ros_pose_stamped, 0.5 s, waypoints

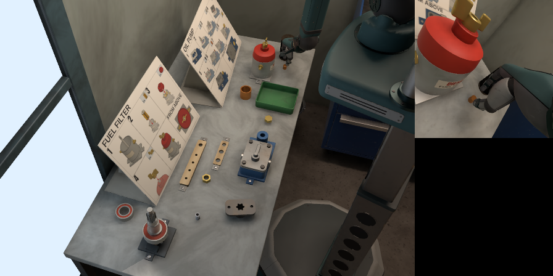R 448 -371 49, 6 -6 -100, 70 -71 9, 13, tips 15 27 124, 16 67 125, 7 43 75. Camera -69 938 1207, 37 -52 -77, -83 -56 -2
pose: {position: {x: 0.4479, y: -0.3710, z: 0.0492}, orientation: {x: 0.924, y: 0.380, z: 0.016, w: 0.039}}
gripper: {position: 0.0134}
thumb: {thumb_x: 0.0150, thumb_y: 0.0265, thumb_z: 0.1243}
index: {index_x: 0.0157, index_y: 0.0666, index_z: 0.1250}
middle: {middle_x: 0.0065, middle_y: 0.0433, middle_z: 0.0745}

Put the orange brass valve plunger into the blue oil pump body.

pose: {position: {x: 0.4472, y: -0.3700, z: 0.0225}, orientation: {x: 0.924, y: 0.379, z: 0.016, w: 0.040}}
gripper: {position: 0.0136}
thumb: {thumb_x: 0.0151, thumb_y: 0.0264, thumb_z: 0.1243}
index: {index_x: 0.0156, index_y: 0.0668, index_z: 0.1250}
